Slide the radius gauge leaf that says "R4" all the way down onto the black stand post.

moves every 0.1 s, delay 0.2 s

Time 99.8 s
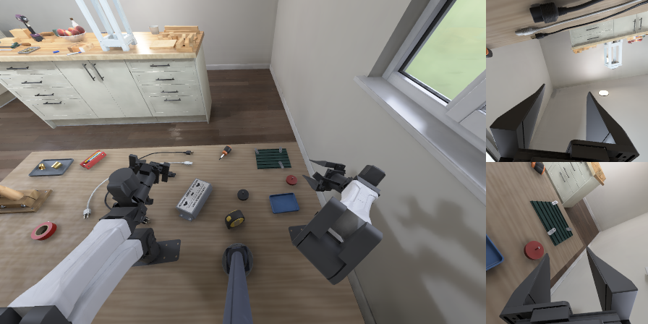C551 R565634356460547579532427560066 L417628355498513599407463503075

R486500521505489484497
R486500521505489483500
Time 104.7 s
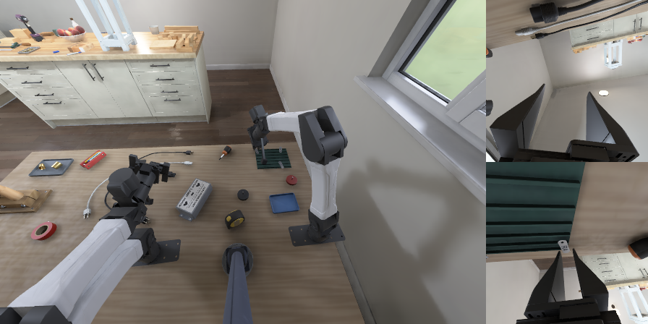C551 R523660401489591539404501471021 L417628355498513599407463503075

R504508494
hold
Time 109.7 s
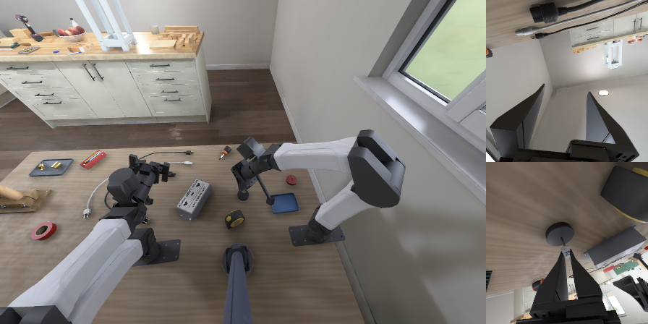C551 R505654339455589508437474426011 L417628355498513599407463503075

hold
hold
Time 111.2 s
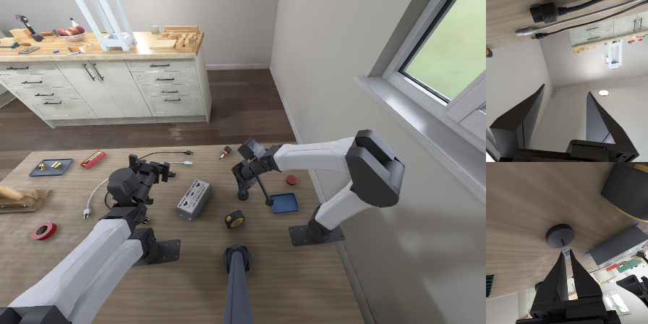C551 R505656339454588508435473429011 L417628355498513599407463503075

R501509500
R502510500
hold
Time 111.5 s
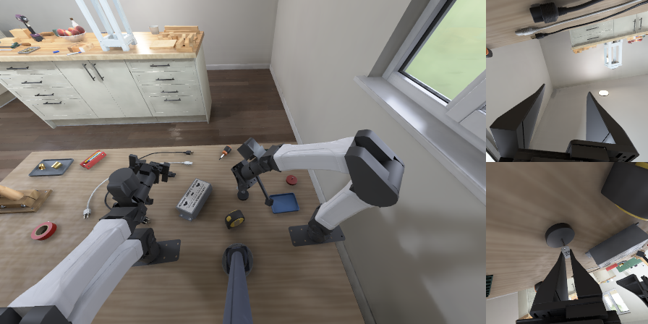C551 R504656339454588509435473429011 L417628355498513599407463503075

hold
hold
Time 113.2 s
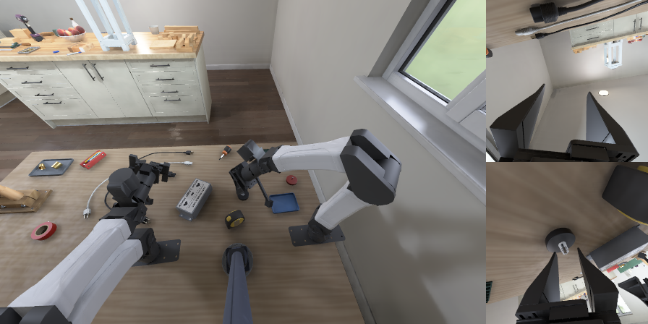C551 R505657339454588508435472430040 L417628355498513599407463503075

R509477492516499508512
R512481490517498507500
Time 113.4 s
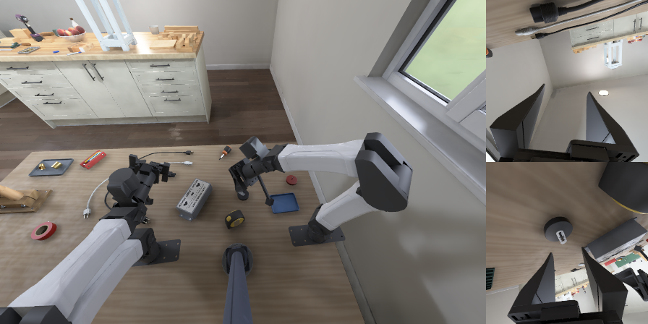C551 R504651340449585515436474428055 L417628355498513599407463503075

R513484491516498506505
R511487493512499504500
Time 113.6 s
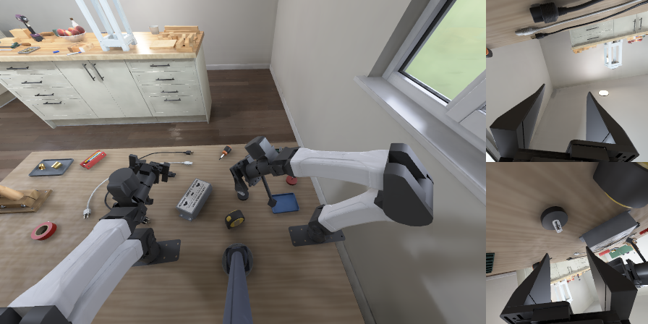C551 R505646339444579523438478425067 L417628355498513599407463503075

R508492495508500502500
R506498497504500500500
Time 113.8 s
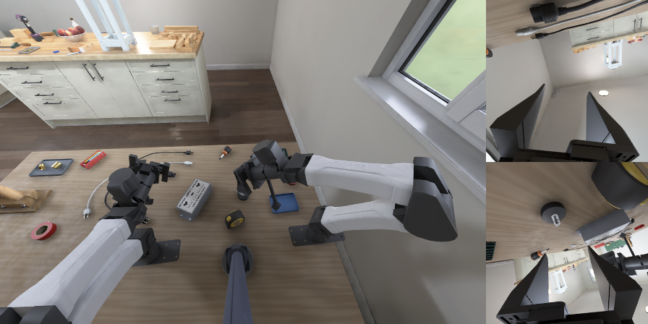C551 R508642337439573531440483422072 L417628355498513599407463503075

R505502498502500499500
hold
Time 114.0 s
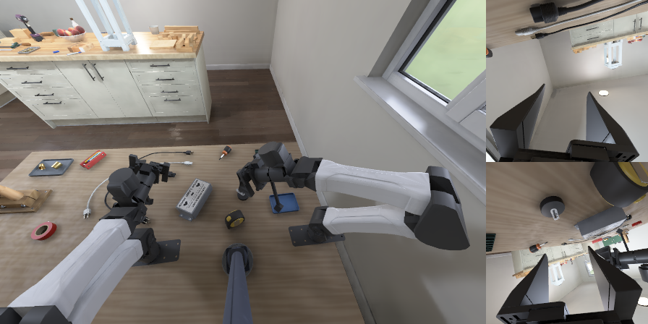C551 R509639336437569535441486421072 L417628355498513599407463503075

hold
R503503498
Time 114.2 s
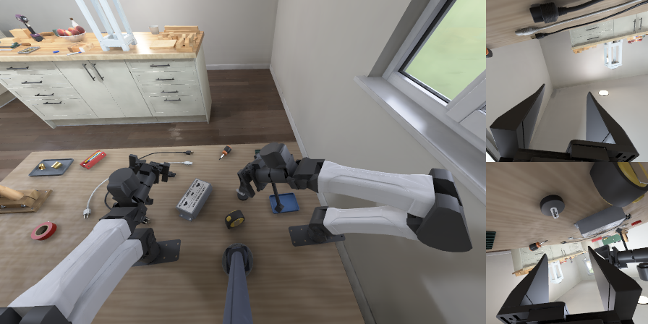C551 R509639336437569535441486421072 L417628355498513599407463503075

hold
hold
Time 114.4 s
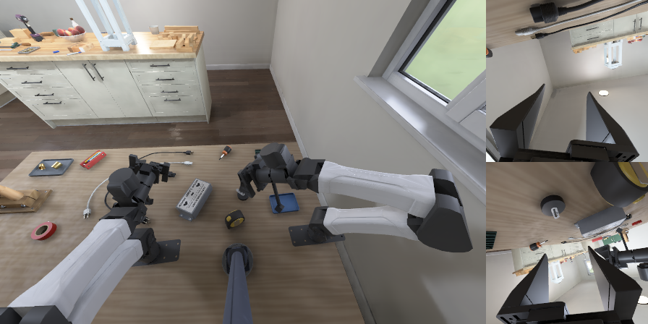C551 R509639336437569535441486421072 L417628355498513599407463503075

hold
hold
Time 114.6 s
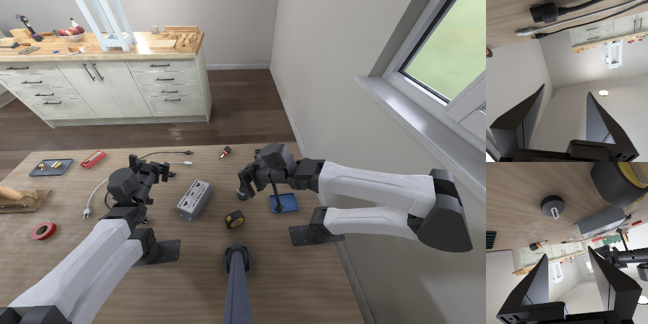C551 R509639336437569535441486421072 L417628355498513599407463503075

hold
hold
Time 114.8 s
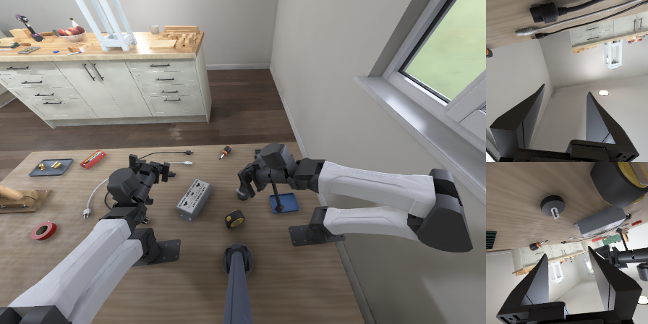C551 R509639336437569535441486421072 L417628355498513599407463503075

hold
hold
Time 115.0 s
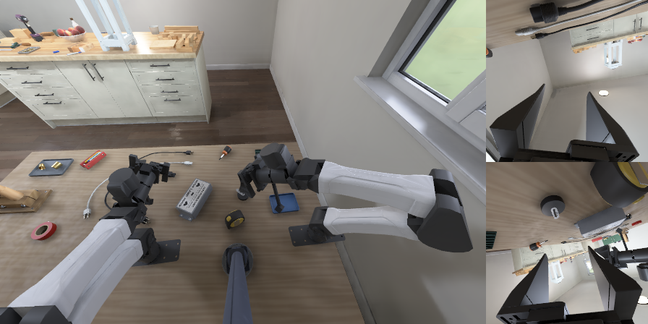C551 R509639336437569535441486421072 L417628355498513599407463503075

hold
hold
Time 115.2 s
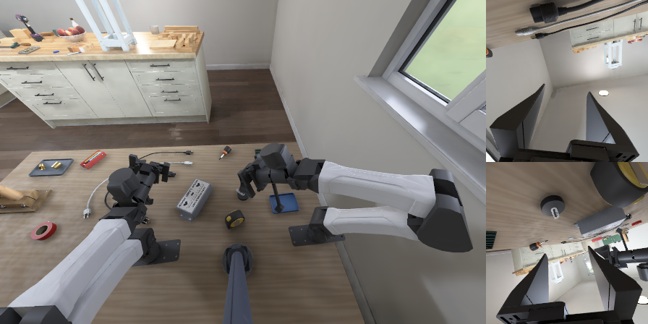C551 R509639336437569535441486421072 L417628355498513599407463503075

done
